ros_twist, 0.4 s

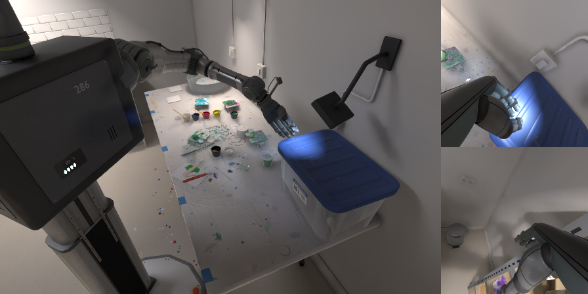R 448 -407 684, 0 0 -100, 100 0 0, 114, tips 18 -13 147, 25 124 148, 5 125 149, -15 125 145, -33 123 122. L 517 623 314, 76 -43 -50, -3 -78 62, 11, tips 18 -39 148, 25 -69 149, 5 -65 149, -15 -66 145, -33 -73 130. Camera 624 -282 903, -36 71 -60, 91 41 -7

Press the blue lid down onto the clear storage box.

right_twist: {linear: {x: 0.000, y: 0.000, z: 0.000}, angular: {x: 0.00, y: 0.00, z: 0.00}}
right_gripper: {position: 0.114}
right_thumb: {thumb_x: 0.000, thumb_y: 0.000, thumb_z: 0.000}
right_index: {index_x: 0.000, index_y: 0.000, index_z: 0.000}
right_middle: {middle_x: 0.000, middle_y: 0.000, middle_z: 0.000}
right_ring: {ring_x: 0.000, ring_y: 0.000, ring_z: 0.000}
right_little: {little_x: 0.000, little_y: 0.000, little_z: 0.000}
left_twist: {linear: {x: 0.041, y: -0.016, z: -0.004}, angular: {x: 0.69, y: 0.04, z: 0.04}}
left_gripper: {position: 0.000}
left_thumb: {thumb_x: -0.001, thumb_y: -0.015, thumb_z: 0.000}
left_index: {index_x: 0.000, index_y: 0.015, index_z: 0.000}
left_middle: {middle_x: 0.000, middle_y: 0.007, middle_z: 0.000}
left_ring: {ring_x: 0.000, ring_y: 0.004, ring_z: 0.000}
left_little: {little_x: 0.000, little_y: 0.018, little_z: 0.000}
